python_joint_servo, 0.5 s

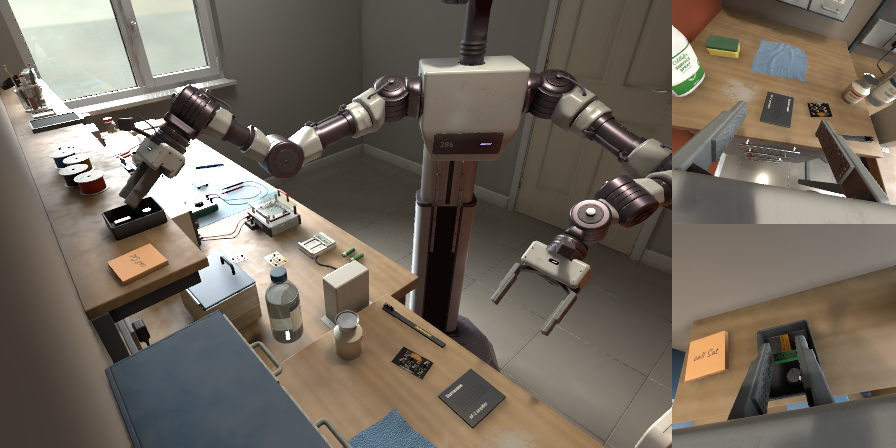R joints 62 50 27 67 -72 -85 -117, 562 -731 412, 55 -55 -63, -71 -71 0, 29. L joints 62 40 -67 106 -41 -23 -98, 614 35 201, 55 -61 -57, -74 -67 0, 94. Torso joints 827. Camera 1197 -234 775, -84 -11 -54, -10 99 -5
right.servo_j([1.077, 0.867, 0.465, 1.165, -1.258, -1.482, -2.045])
right.gripper.move(0.029)
left.servo_j([1.078, 0.696, -1.162, 1.851, -0.712, -0.407, -1.710])
left.gripper.move(0.094)
torso.move(0.827)

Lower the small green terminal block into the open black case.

right.servo_j([0.957, 0.878, 0.470, 1.208, -1.228, -1.405, -2.011])
right.gripper.move(0.024)
